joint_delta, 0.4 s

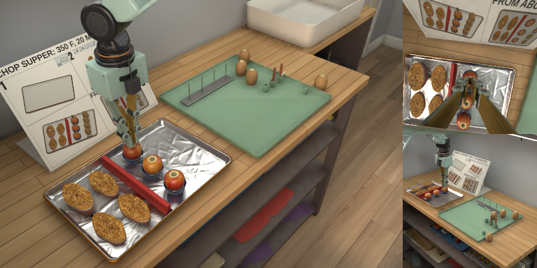R joints -27 54 74 0 52 23, 879 426 87, 0 0 -100, 6 -100 0, 7. Torso joints 158. Camera 211 810 728, 54 -53 -65, -71 -71 -1

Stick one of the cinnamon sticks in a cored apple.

R500500501500498500516
